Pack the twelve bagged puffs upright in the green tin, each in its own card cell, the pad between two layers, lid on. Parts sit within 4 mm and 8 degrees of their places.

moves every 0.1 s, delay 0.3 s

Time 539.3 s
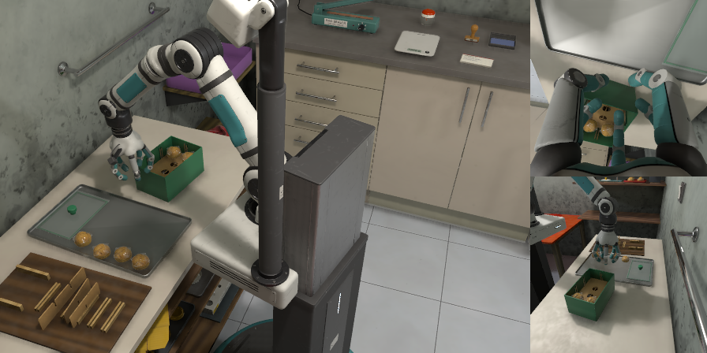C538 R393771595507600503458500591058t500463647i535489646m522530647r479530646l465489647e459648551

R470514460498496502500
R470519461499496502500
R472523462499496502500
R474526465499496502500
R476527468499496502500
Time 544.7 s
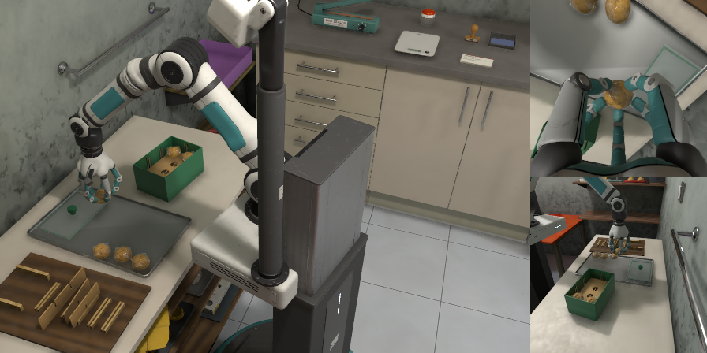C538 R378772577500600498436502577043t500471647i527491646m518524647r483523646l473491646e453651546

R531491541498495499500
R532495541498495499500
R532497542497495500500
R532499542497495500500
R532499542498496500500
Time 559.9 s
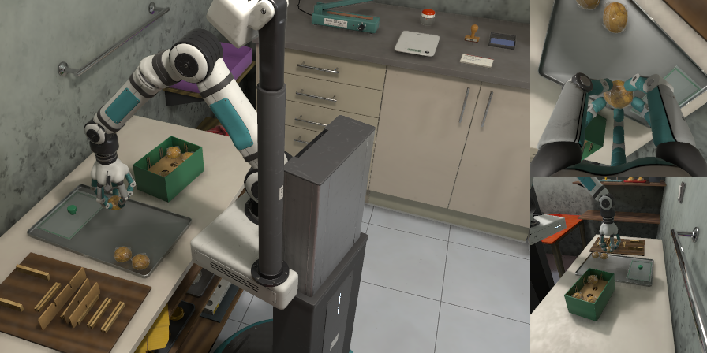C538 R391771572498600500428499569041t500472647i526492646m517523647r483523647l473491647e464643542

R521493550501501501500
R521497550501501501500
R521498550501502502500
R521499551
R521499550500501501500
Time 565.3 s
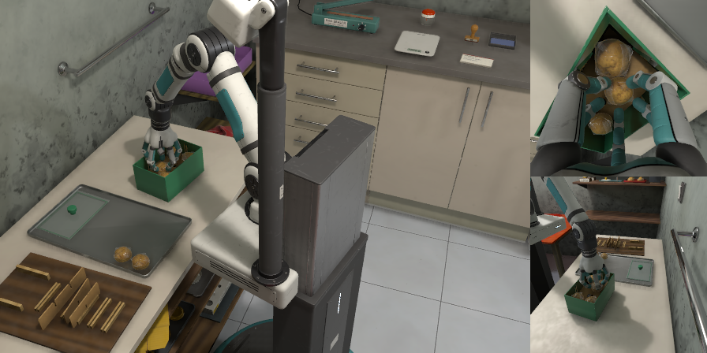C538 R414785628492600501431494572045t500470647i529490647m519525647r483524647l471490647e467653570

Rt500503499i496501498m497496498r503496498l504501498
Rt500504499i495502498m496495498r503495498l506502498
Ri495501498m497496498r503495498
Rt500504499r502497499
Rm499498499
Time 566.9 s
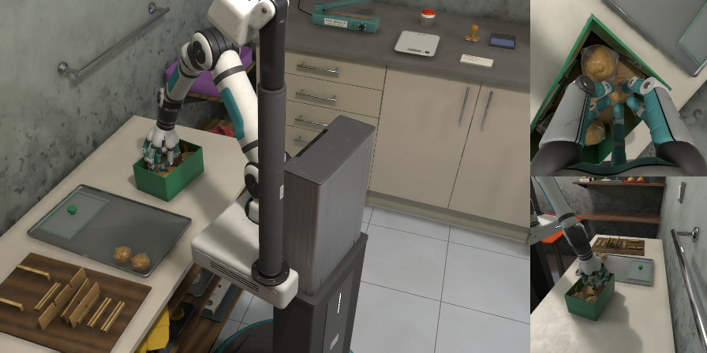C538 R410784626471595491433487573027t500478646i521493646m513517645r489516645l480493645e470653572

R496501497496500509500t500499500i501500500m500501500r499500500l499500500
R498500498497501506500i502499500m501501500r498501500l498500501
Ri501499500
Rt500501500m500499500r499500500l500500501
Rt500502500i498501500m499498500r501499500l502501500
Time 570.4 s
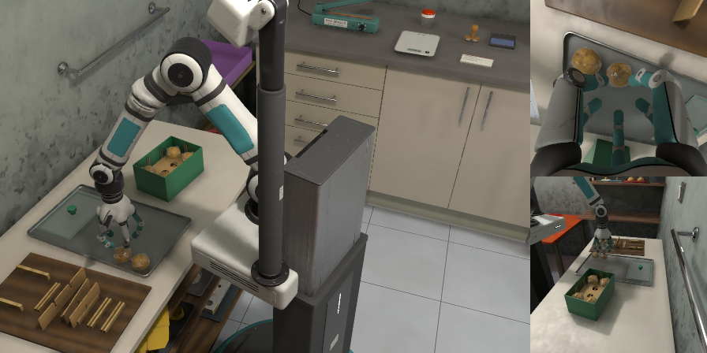C538 R395790540501600500448500585058t500463647i535489647m522530646r478530647l465488647e456646532

hold
hold
hold
hold
hold
R501499501
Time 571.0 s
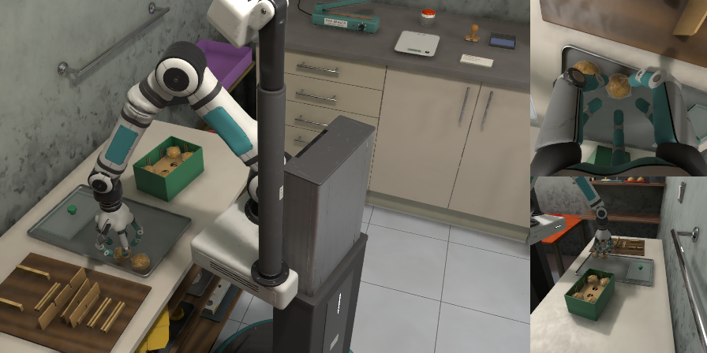C538 R395792539500600500448500586058t500463647i535489647m522530646r478530647l465488647e454647531

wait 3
R501502501t500503500i497501500m498498500r502498500l503501500
R501507501t500503499i495501499m497496499r503496499l505502499
R501512501t500501500i499500500m499500500r501499500l501501500
R501515501499501501500t500501500i499500500m499499500r501499500l502501500
R501513500t500503500i496501499m498497499r502497499l504501499
R502510500500500500500t500500501i499500500m500500501r500499500l501500500
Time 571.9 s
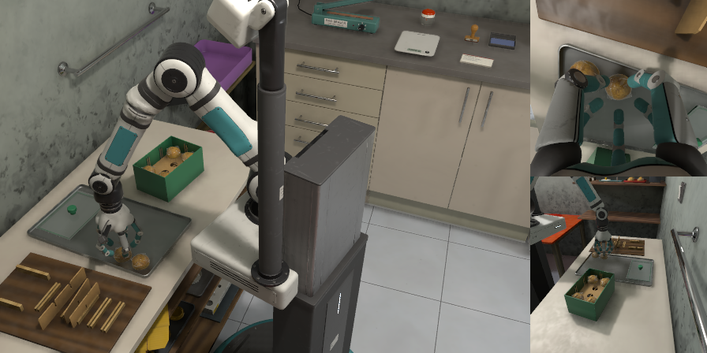C538 R395795539501600500448500586052t500465646i532490646m520527646r480527646l468490646e452649531

Rt500500501i501500500r499501500l499499500
Rt500499500m501501501
R501499500
hold
Rt500502500i499500500m498498500r501499500l501501500
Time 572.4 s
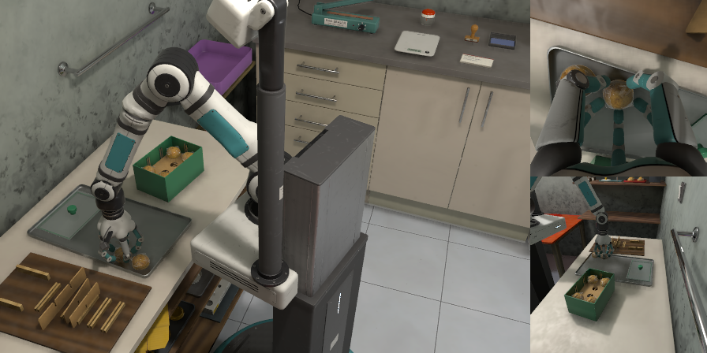C538 R395800539500600500449500586052t500466647i532490646m520527647r480528646l468489646e449651532

Rt500505500i496501500m497495499r503497500l504502500
hold
Rt500505500i496501500m497496500r502496500l504501500
Rt500503500i496501500m499499500r502496500l505501500
Rt500499500i496501500m500501500r499500500l499500500
Rt500499500i496501501l499500500
Rt500503499i499501500m498497499r502497499l504501499
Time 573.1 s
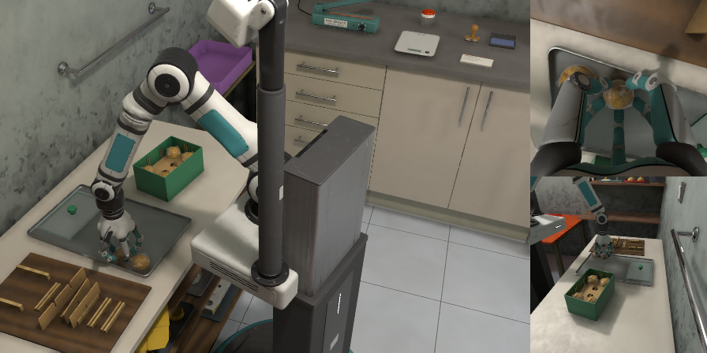C538 R395800539500600500449500586044t500471647i528491646m518524647r482525647l471491647e449651532

Rt500505498i497501498m496495498r504495498l506502498
hold
Rt500504499
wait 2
R501492500
R502483502
R504471509
R506463518500499500500
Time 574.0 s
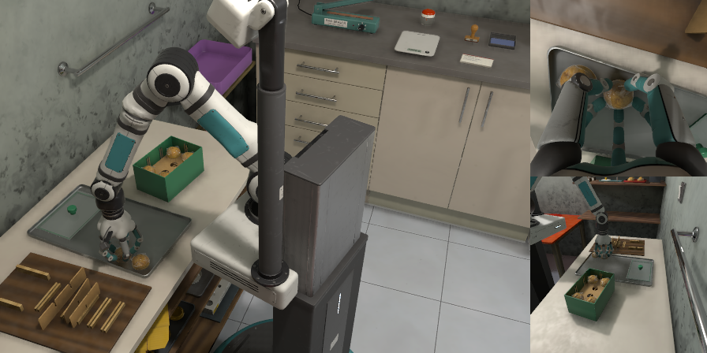C538 R395799539500600500449500586042t500472647i526491646m517523646r483524647l472491647e450650532

R508461530500497500500
R511464540499497500500
R513468545499497499500
R513472547500497499500
R513475548500497498500
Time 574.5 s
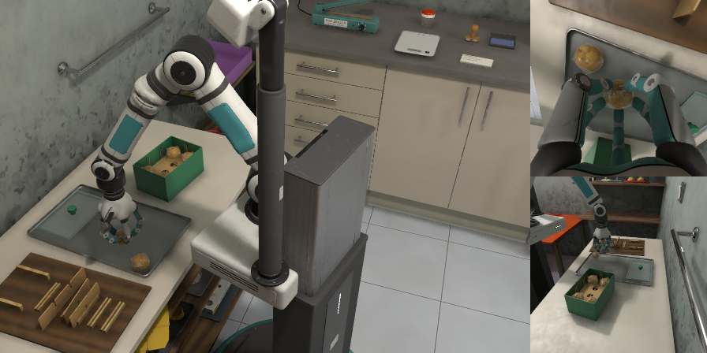C538 R397783549500600500447500585042t500472647i526491646m517523646r483524646l472491647e464642535

R514479550499497498500
R514483552499497498500
R515487553499496498500
R515491553499496498500
R515494553499497498500
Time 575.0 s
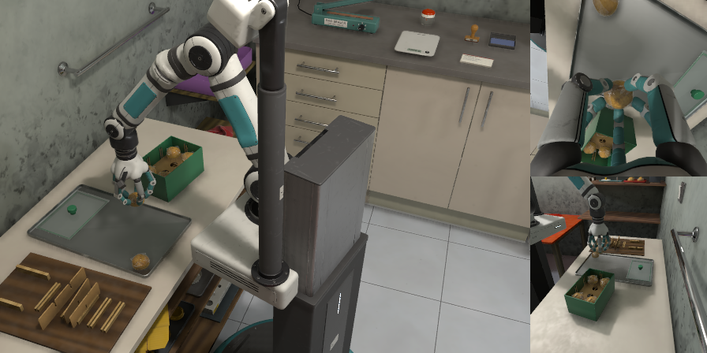C538 R405769574502600497442503581042t500472647i526491646m517523646r483524646l472491647e472639543

R515497554499497498500
R515499554499497498500
R515500554499497498500
R515500553499497498500
R515501551499497498500
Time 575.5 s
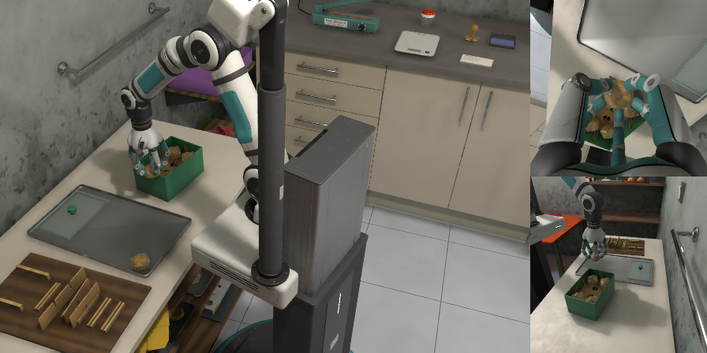C538 R413766603506600494437508577042t500472647i526491646m517523646r483524646l472491647e471643555

R513503546499497498500
R509507532499498498500
R505509517
R502506505500499499500
R501501500
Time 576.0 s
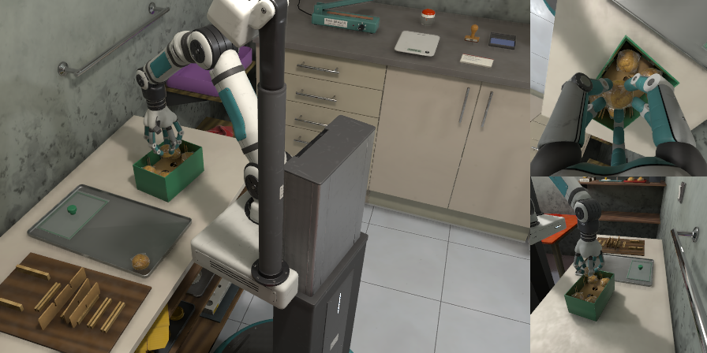C538 R420767630510599491433513573042t500472647i526491646m517523646r483524646l472491647e469652569

hold
hold
hold
hold
hold
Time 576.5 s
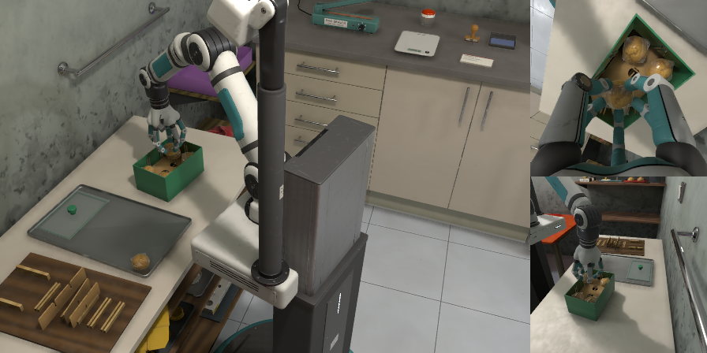C538 R421770632511599491433514573042t500472647i526491646m517523646r483524646l472491647e468653571

R500499499
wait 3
R501504500
R501510500
R501520500
R501527499501501501500
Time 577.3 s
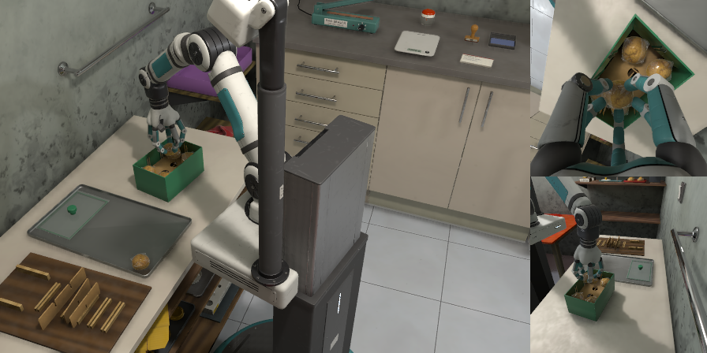C538 R421770632511599491433514573042t500472647i526491646m517523646r483524646l472491647e468653571

R501529499
R500524500
R500518500500500500500
R501511499
R501504499
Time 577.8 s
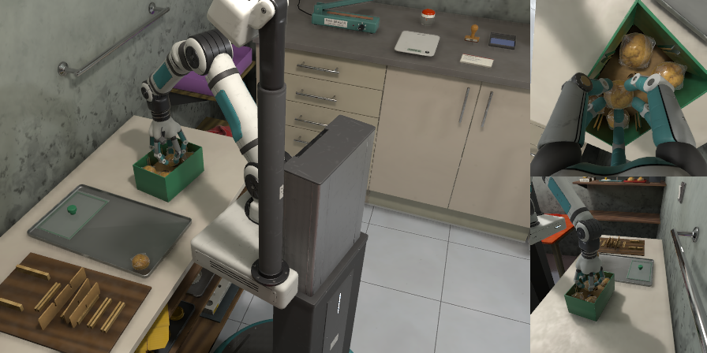C538 R421784632510599492433513573042t500472647i526491646m517523646r483524646l472491647e465658575

hold
hold
Rt500503499i498501499m499497499r501497499l504500499
Rt500501500i499500500m500499500r500499500l501500500
Rt500499500i501500500m500501500r500501500l499500500
Rm500501500r500501500
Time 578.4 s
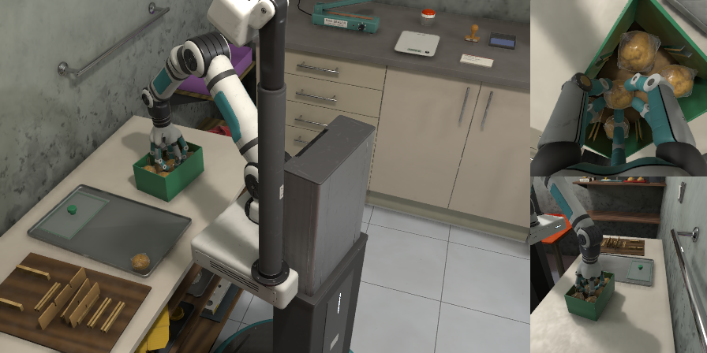C538 R421787632510599492433513573042t500472647i526491646m517523646r483524646l473491647e464660576

R501500500t500499500i501500500m500501500r500501500l499500500
Rt500499500i501500500m501501500r499501500l499500500
Rt500497500i503499500m502503500r498503500l497499500
Rm502504500
Rt500497500m501502500
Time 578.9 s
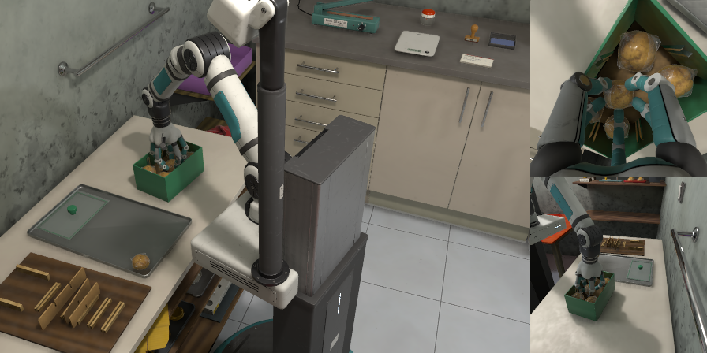C538 R421787632510599492433513573045t500470647i528491646m518524646r482525647l471491647e464660576

Rr499500500
Ri501500500r500499500
R501497500t500500499
R501494500
R501493500
R501494499
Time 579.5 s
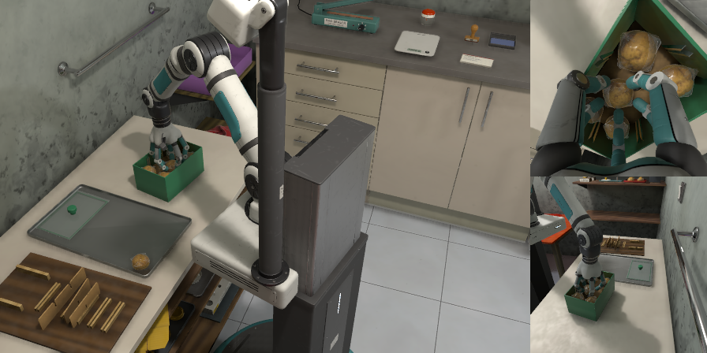C538 R421787632510599492433513573051t500466647i530490646m519527647r480527647l468490647e464660576

hold
hold
R500499500
hold
Rt500501500i499500500m499499500r501499500l503501499
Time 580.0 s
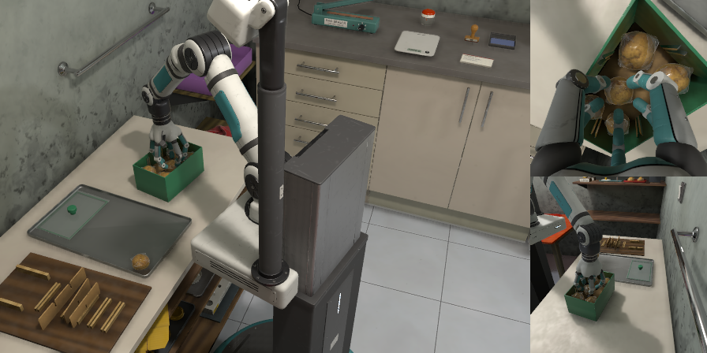C538 R421785632510599492433513573051t500467646i531490646m519527647r480527647l468490647e464659575

Rt500504500i496501500m497496500r503496500l506502499
Rt500508500l505502500
Rt500504500i496501500m497496500r503496500l504501500
Rt500504500i496501500m497496500r503496500l504501500
Rt500504500i496501500m497496500r503496500l505501500
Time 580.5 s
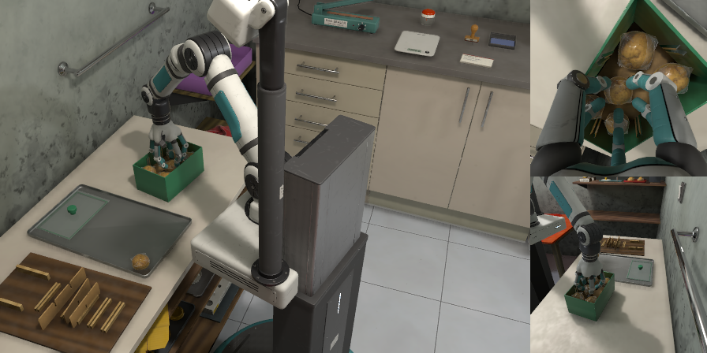C538 R421785632510599492433513573043t500471646i528491646m517524647r482524647l473491646e464659575

Rt500500501i499500500m499499500r501499500l501500500
Rt500503499i495502498m497496498r503496498l505502498
Rt500501500i499500500m499499500r501499500l501501500
Rt500502499i499500499m499498499r501498499l501501499
Rt500502499i498501499m498497499r502497499l503501499
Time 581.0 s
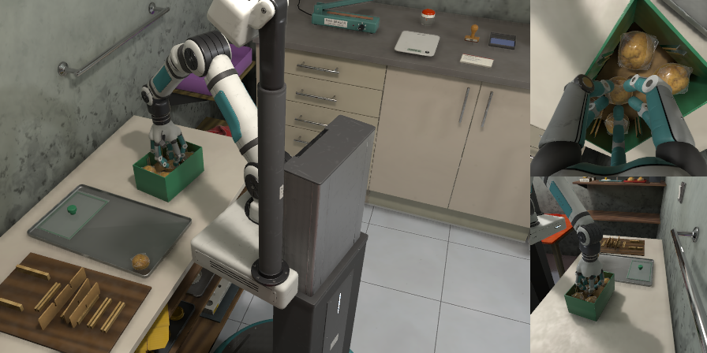C538 R421785632510599492433513573034t500475647i524492646m514520647r485520647l477492646e464659575

hold
hold
Ri498501500
Rt500501500
R502499499499500498500
R504499498497499496500
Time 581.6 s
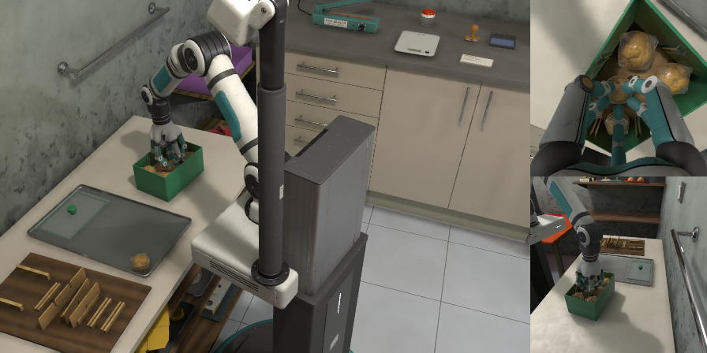C538 R421785632511599492433513573028t500477645i521493645m513517646r487517646l479493646e464659575

R505499497495499494500
R507500497494500492500
R507500497494500493500t500499501i502499501m501502501r499502501l498500501
R505500498496500495500
Rt500499501m502503502
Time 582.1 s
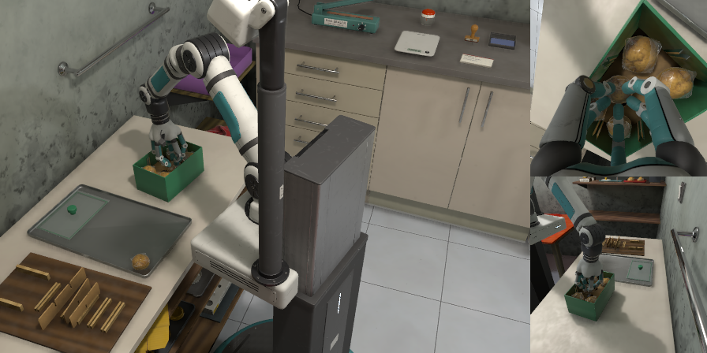C538 R423784631519597485434524572026t500478645i521494645m512516645r488516645l480493645e462662577

Ri500500501
hold
hold
R502500499
Rm500500499
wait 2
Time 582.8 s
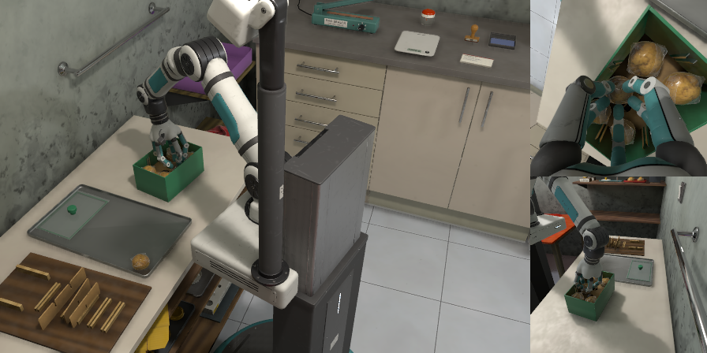C538 R424784630523596482436529571030t500477647i522493647m514519647r487518646l478493646e461664578

R501496500501500501500t500498500i503499499m501502500r498502500l498499500
R501492499503500504500t500494500i507498499m503505500r496505500l494498500
R500484499506500508500t500491500i510497500m505507500r495508500l491497500
R500479499508500511500t500489500i511497500m506509500r494509500l489496500
R501478500508500511500t500492500i508497501m505507501r495507501
